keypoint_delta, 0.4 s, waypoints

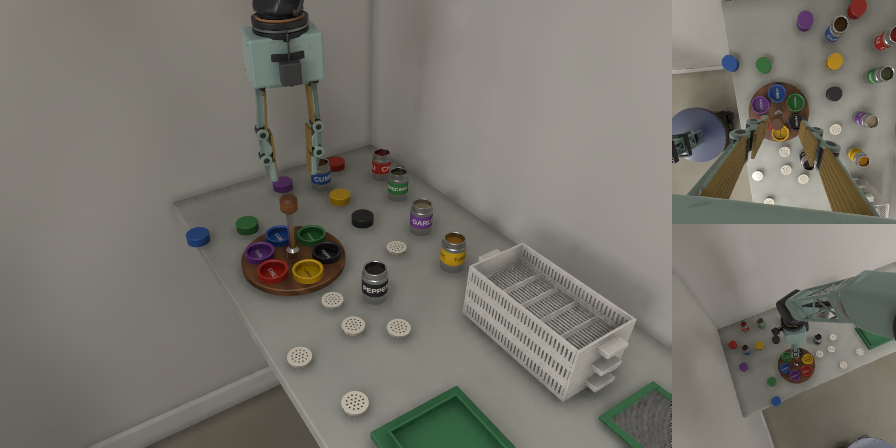R -94 470 882, 0 100 2, 96 -1 29, 60. Camera 694, -2 57 82, 100 3 0

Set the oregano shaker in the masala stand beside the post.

R562505560498499509499500504
